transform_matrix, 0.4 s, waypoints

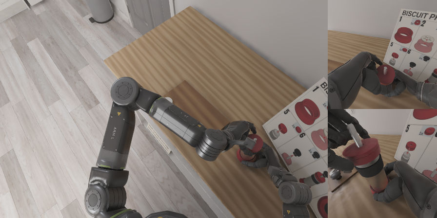R 555 126 882, -39 66 -64, 86 51 0, 58, tips 15 9 125, 24 80 125, 7 84 125, -10 43 56, -22 41 51. L 547 133 1008, 36 -44 -82, -77 -63 0, 46, tips 15 -5 124, 15 -88 126, 6 -43 74, -10 -40 66, -21 -39 59. Base. Camera 224 -10 1804, 16 47 -87, 84 -52 -13
right matrix: -0.328 0.862 -0.386 0.555 0.551 0.507 0.663 0.126 0.768 0.005 -0.641 0.882; gripper: 0.058; thumb: 0.015 0.009 0.125; index: 0.024 0.080 0.125; middle: 0.007 0.084 0.125; ring: -0.010 0.043 0.056; little: -0.022 0.041 0.051
left matrix: 0.522 -0.773 0.361 0.547 -0.633 -0.634 -0.443 0.133 0.572 0.003 -0.820 1.008; gripper: 0.046; thumb: 0.015 -0.005 0.124; index: 0.015 -0.088 0.126; middle: 0.006 -0.043 0.074; ring: -0.010 -0.040 0.066; little: -0.021 -0.039 0.059
base: 0.000 0.000 0.000

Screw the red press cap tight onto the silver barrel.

right matrix: -0.323 0.863 -0.388 0.554 0.555 0.505 0.661 0.127 0.766 -0.002 -0.643 0.881; gripper: 0.042; thumb: 0.015 0.031 0.123; index: 0.023 0.070 0.124; middle: 0.006 0.073 0.124; ring: -0.010 0.043 0.055; little: -0.021 0.040 0.053
left matrix: 0.782 -0.299 0.547 0.547 -0.247 -0.954 -0.169 0.130 0.572 -0.002 -0.820 1.008
